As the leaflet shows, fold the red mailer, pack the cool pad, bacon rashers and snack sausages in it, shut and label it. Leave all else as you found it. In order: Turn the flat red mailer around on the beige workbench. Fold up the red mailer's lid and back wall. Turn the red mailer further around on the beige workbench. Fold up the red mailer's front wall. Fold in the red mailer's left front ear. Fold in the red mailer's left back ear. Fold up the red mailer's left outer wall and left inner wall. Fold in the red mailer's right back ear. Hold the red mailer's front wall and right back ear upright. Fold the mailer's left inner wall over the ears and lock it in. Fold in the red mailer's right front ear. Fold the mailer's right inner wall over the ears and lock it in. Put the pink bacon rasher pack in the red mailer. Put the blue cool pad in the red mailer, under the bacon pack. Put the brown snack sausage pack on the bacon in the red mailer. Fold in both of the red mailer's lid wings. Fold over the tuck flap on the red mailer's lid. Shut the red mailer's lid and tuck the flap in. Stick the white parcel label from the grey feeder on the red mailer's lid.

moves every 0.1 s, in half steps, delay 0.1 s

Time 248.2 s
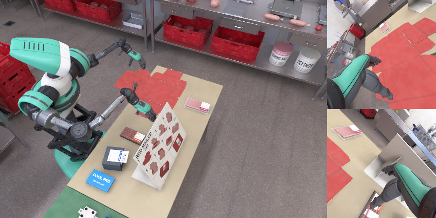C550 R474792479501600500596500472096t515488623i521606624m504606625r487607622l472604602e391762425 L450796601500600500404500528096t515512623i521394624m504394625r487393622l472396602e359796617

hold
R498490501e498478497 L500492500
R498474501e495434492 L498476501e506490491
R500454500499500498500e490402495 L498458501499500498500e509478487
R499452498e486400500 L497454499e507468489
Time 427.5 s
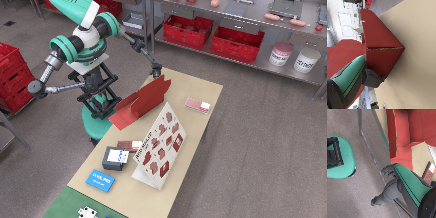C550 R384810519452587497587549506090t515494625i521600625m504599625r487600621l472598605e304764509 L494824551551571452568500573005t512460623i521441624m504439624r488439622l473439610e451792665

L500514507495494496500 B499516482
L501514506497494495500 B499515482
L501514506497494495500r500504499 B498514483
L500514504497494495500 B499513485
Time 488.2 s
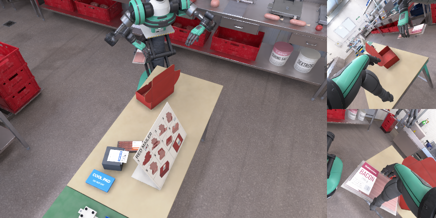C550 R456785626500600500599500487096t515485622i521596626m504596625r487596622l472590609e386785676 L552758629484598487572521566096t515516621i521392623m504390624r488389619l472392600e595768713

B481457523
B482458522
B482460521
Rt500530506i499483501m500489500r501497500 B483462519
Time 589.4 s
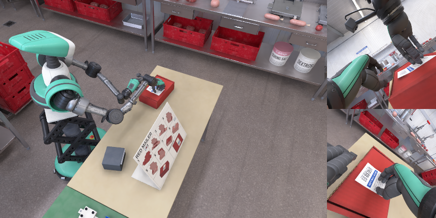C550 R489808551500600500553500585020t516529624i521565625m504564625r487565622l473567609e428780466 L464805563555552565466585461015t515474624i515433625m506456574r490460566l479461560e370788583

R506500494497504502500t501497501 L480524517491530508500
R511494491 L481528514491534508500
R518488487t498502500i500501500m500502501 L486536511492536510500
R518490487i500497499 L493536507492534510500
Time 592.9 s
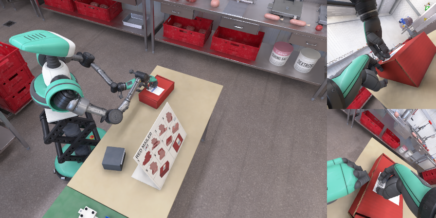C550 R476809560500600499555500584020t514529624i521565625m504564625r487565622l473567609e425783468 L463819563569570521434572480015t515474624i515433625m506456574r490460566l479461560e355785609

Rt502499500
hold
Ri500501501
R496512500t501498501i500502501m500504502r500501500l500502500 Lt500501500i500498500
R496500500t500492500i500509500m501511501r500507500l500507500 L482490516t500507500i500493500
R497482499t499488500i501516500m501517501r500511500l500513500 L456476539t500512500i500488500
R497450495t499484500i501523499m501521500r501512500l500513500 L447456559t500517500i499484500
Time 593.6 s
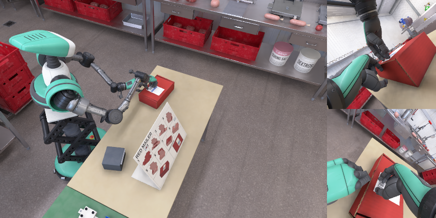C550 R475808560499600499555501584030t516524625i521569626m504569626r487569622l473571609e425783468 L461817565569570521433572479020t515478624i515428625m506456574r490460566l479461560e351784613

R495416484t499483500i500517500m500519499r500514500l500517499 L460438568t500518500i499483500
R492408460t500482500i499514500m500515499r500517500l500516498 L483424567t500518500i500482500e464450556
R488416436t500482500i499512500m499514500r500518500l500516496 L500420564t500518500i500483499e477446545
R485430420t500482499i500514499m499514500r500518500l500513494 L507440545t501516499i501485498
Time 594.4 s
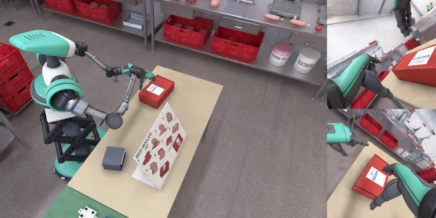C550 R470781537500600499555501584096t515481620i521612621m504613622r487613618l473608600e427777450 L455799583569570521433572480072t515512623i515394624m506456574r490460566l479461560e342773626

R489486464t497485488i500516488m500512490r500514489l498512489
R497498492m500511491r500511491
Ri500506495l499504495
Rt501498498l499504495
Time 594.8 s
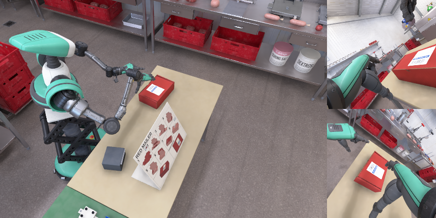C550 R468778530500600499555501584096t512465608i521629608m504628610r487629606l471622588e426777446 L455799583569570521433572480072t515512623i515394624m506456574r490460566l479461560e342773626

Rt503499499
R499500498
hold
hold
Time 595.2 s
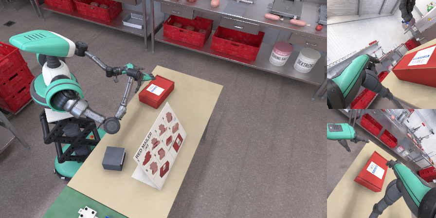C550 R468778529499600499555502584096t515464606i521630607m504631608r487631604l470625584e426777446 L455799583569570521433572480072t515512623i515394624m506456574r490460566l479461560e342773626

hold
hold
hold
hold
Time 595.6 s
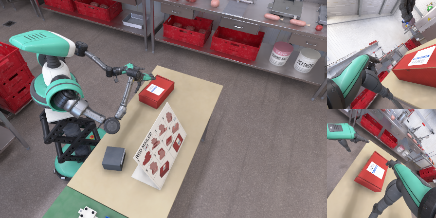C550 R468778529499600498555502584096t515463606i521630607m504631608r487631604l470625584e426777446 L455799583569570521433572480072t515512623i515394624m506456574r490460566l479461560e342773626

L500500500
hold
hold
hold
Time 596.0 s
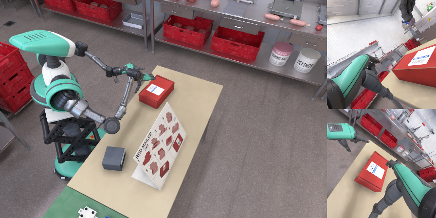C550 R468778529499600498555502584096t515463606i521630607m504631608r487631604l470625584e426777446 L455799583569570521433572480072t515512623i515394624m506456574r490460566l479461560e342773626

done
